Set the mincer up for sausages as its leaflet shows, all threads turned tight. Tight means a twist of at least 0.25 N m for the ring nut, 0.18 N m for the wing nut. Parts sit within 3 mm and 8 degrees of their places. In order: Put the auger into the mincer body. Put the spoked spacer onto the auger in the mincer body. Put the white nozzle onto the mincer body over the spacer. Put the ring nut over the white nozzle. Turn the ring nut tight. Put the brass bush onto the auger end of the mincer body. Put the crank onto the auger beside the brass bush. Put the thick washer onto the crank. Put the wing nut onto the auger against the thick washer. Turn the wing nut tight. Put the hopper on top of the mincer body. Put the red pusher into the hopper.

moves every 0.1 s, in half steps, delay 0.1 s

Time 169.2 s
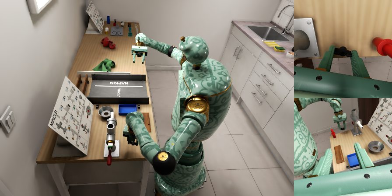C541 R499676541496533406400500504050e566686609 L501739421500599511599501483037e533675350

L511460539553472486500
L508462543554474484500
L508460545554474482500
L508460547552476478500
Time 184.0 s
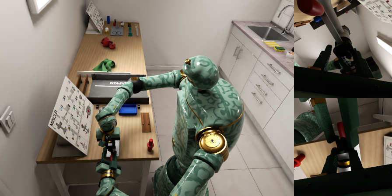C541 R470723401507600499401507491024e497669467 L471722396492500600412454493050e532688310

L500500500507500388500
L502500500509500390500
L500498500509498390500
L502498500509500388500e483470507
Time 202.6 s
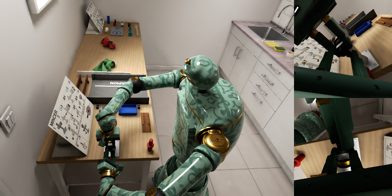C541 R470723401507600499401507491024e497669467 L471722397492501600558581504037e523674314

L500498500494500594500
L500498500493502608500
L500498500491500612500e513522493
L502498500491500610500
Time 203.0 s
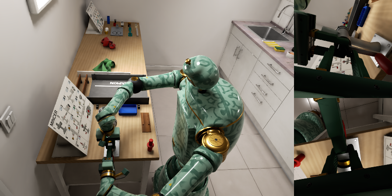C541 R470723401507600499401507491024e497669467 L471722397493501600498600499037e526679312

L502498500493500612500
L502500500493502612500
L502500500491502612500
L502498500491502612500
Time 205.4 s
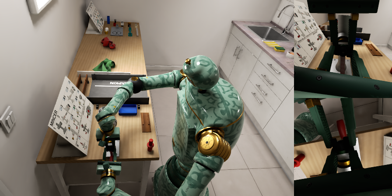C541 R470723401507600499401507491024e497669467 L471722397492500600593535508037e542711316

L500500500493500586500
L500500500495500558500
L502500500498500528500
hold
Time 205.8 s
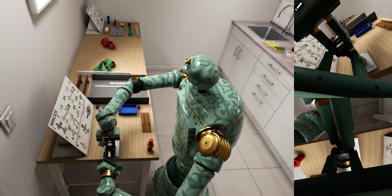C541 R470723401507600499401507491024e497669467 L471722397492500600562578505037e543713317

hold
L500498500498500500513
hold
L502498500
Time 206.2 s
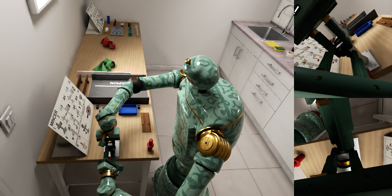C541 R470723401507600499401507491024e497669467 L471722397491500600561579505050e543713317

hold
L502498500501502494500
L502498500502500472500
L500498502505500444500e495486492
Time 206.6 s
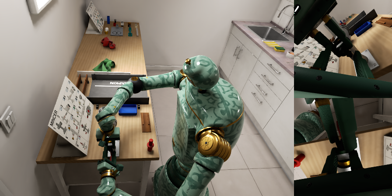C541 R470723401507600499401507491024e497669467 L471722397492500600562578505050e543713317

L502500502507500418500
L502500500509500398500
L502500500509498390500
L500498500509498388500
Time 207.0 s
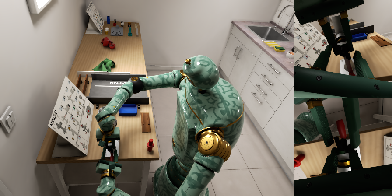C541 R470723401507600499401507491024e497669467 L471722397492500600597523508050e542709315

L500498500509500388500
L500498500509500388500e489474487
L502498500509498388500
L502498500507498388500
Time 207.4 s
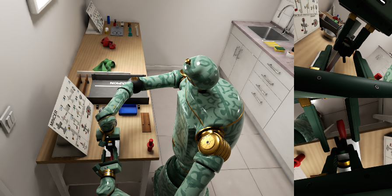C541 R470723401507600499401507491024e497669467 L471722397492500600583444507050e539704312

L502498500509500388500
L502498500509500388500
L502500500510500386500
L502500502509500388500
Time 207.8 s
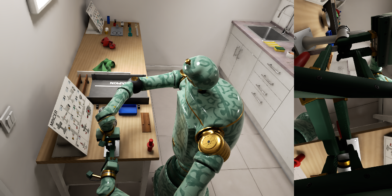C541 R470723401507600499401507491024e497669467 L471722397492500600525403502050e538701311

L500498502507498388500e486472495
L500498500507498390500
L502498500509500388500
L502500500509500388500
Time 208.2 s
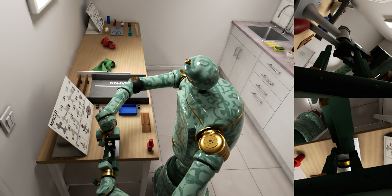C541 R470723401507600499401507491024e497669467 L471722397492501600438422495050e535695310

L502498500509500388500
L502498500509500388500e484470499
L502498502509500388500
L500498502507500388500
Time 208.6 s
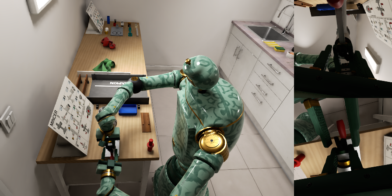C541 R470723401507600499401507491024e497669467 L471722397492500600402483492050e533691310

L502500500507500388500
L502500500509500390500
L502498500509500388500
L500498502509500388500e481470508
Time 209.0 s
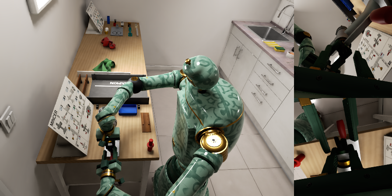C541 R470723401507600499401507491024e497669467 L471722397492501600421561494050e530686310

L502498502509500388500
L502498502509500388500
L502498500507500388500
L502498500507500392500
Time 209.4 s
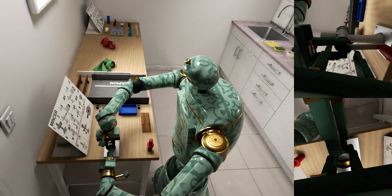C541 R470723401507600499401507491024e497669467 L471722397492500600492600499050e526680312

L502498502508498408500
L500500502506498428500
L500500500503500460500
L502498500501500486500
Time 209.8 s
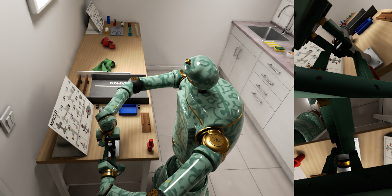C541 R470723401507600499401507491024e497669467 L471722397492501600556583504050e524675314

L502498500
hold
L502498500500500502460
L502500500500500500460
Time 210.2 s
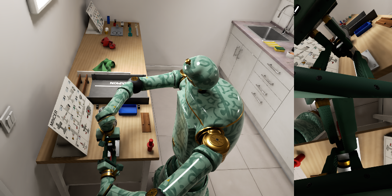C541 R470723401507600499401507491024e497669467 L471722397492501600561579505050e524675314

L502500500500500500462
hold
L500498500500500504500
L500498500498500526500
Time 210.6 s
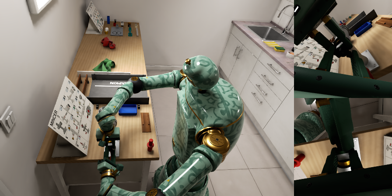C541 R470723401507600499401507491024e497669467 L471722397492500600561579505037e524675314

L500498500495500554500e504508496
L500498500493500580500
L500498500492502596500
L502498500491502604500
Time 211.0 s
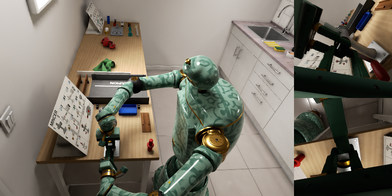C541 R470723401507600499401507491024e497669467 L471722397492501600521598501037e525676313

L502500500493500606500
L502498500493500606500
L502498500491500606500
L500498500491502606500
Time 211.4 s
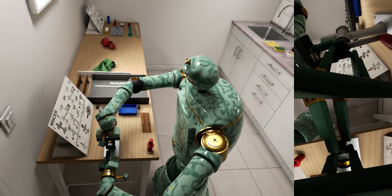C541 R470723401507600499401507491024e497669467 L471722397492501600439579494037e529684311

L502498500491502606500e510520499
L502498500491502606500
L502498500491502606500
L502500500491502606500
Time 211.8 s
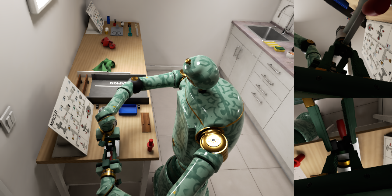C541 R470723401507600499401507491024e497669467 L471722397492501600403523492037e531687310

L502500500491502606500
L502500500491502606500
L502500500491502606500
L502500500491502606500e508516501
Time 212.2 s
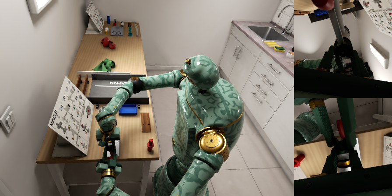C541 R470723401507600499401507491024e497669467 L471722398491500600415448493037e534693310

L502500500489502605500
L502498500489502605500
L502500500489502605500
L502500500489502605500
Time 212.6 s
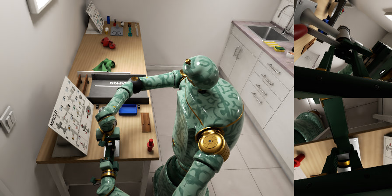C541 R470723401507600499401507491024e497669467 L471722398492500600476403498037e536698311

L502500500489502605500
L500500500489500605500
L500500500489500605500
L500500500489500605500e505514506
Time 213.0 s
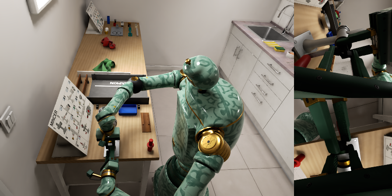C541 R470723401507600499401507491024e497669467 L471722398492500600551414504037e539703312

L500500500489500607500
L500500500489500607500
L500500500491500604500
L500500500493500588500
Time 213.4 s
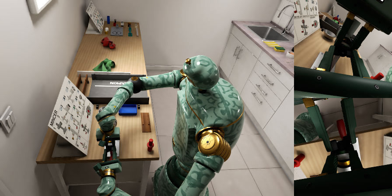C541 R470723401507600499401506491024e497669467 L471722398492500600598484508037e541708314

L500500500492500570500
L500500500494500542500
hold
hold
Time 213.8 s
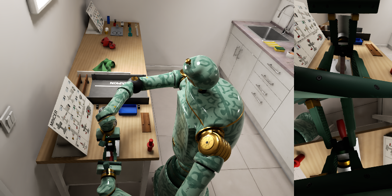C541 R470723401506600499401506491024e497669467 L471722398492500600598516508037e542710315

hold
L500500500495500530500
L500500500493500562500
L500500500494500574500
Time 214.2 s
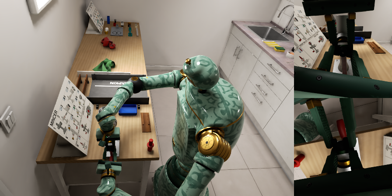C541 R470723401506600499401506491024e497669467 L471722398492500600593536508037e542711316

L500500500494500570500
L500500500494500546500
hold
hold
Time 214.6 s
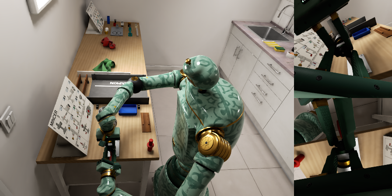C541 R470723401506600499401506491024e497669467 L471722398492500600576564506037e543712317

L500500500500500502500
hold
hold
L500500500498500502513
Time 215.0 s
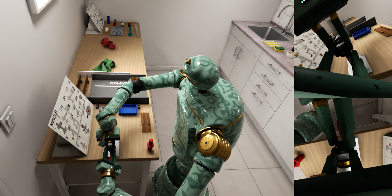C541 R470723401506600499401506491024e497669467 L471722398492500600576565506037e543712317

hold
hold
hold
L504496500500500496500
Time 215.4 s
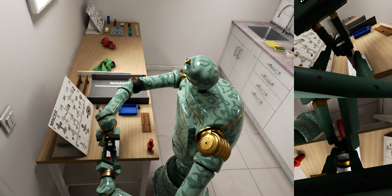C541 R470723401507600499401507491024e497669467 L471722398492501600576565506050e543712317

L502498500502500474500e497490492
L502498500504500448500
L500498500506500424500
L502498500508498406500
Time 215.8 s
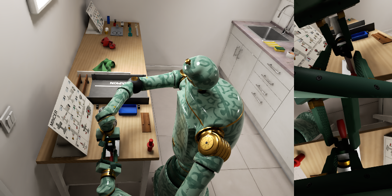C541 R470723401507600499401507491024e497669467 L471722398492501600593536507050e542710315

L502498500509498398500
L502498500509500396500
L500500500509500396500
L500500500509498396500e491476489
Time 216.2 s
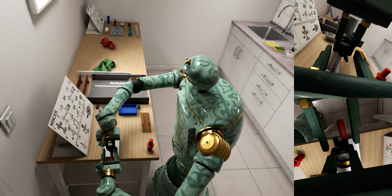C541 R470723401507600499401507491024e497669467 L471722398492500600592461507050e540707314

L502500502509498396500
L502498502509500396500
L502498500509500396500
L500498498507500396500
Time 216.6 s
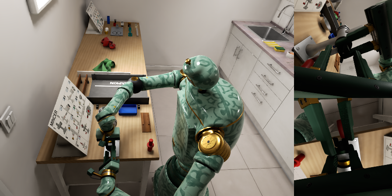C541 R470723401507600499401507491024e497669467 L471722398492500600548412504050e539703312

L502498500507500398500
L502498502509498396500
L502500502509498396500
L502498500509500398500e486474495
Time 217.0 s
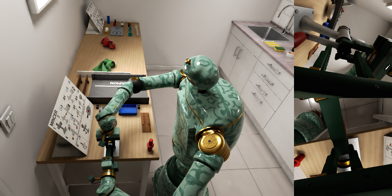C541 R470723401507600499401507491024e497669467 L471722398492501600465407498050e537698311

L502498500507500414500
L500498500506500434500
L502500500501500462500
hold
